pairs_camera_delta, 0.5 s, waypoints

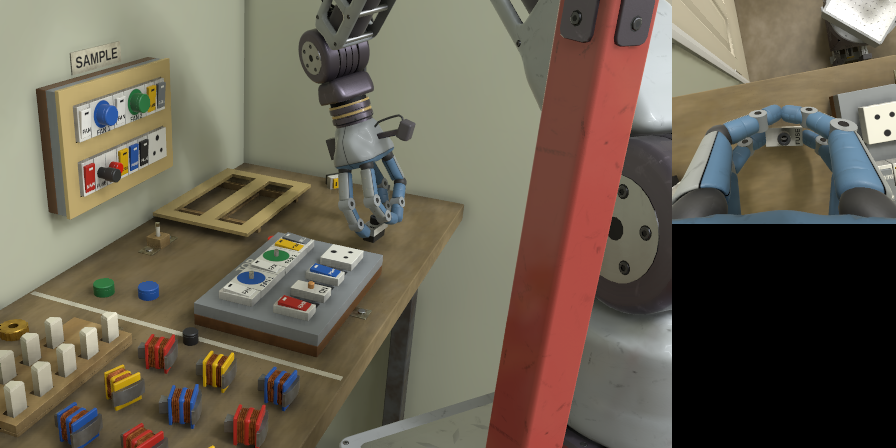R 69 -5 1112, 28 94 20, -51 32 -80, 0, tips 18 -9 140, 18 4 138, -18 27 146, -18 -28 146. Base. Camera 1265, 5 -91 -40

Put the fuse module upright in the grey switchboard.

position x=-37 y=-21 z=-107 rotation rx=+5.3 ry=-34.3 rz=-17.7 grip=+32 thumb thumb_x=+0 thumb_y=-15 thumb_z=+7 index index_x=+0 index_y=+20 index_z=+9 middle middle_x=+0 middle_y=-4 middle_z=+0 ring ring_x=+0 ring_y=+5 ring_z=+0 | base forward=+0 left=+0 turn_left=+0.0
